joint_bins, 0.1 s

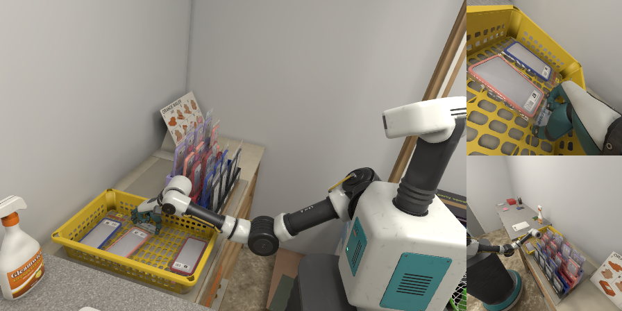R joints 43 4 67 -5 -71 12, 658 -288 875, 0 -1 -100, 97 -23 0, 49, tips 15 10 124, 21 42 64, 4 106 125, -10 38 59, -21 38 54. Torso joints 341. Base. Camera 373 567 1650, 2 -89 -45, -99 -9 13

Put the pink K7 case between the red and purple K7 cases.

128 128 128 128 128 128 131 128 128 128 128 128 128 128 127 128 128 128 128 128 128 128 128 128 128 128
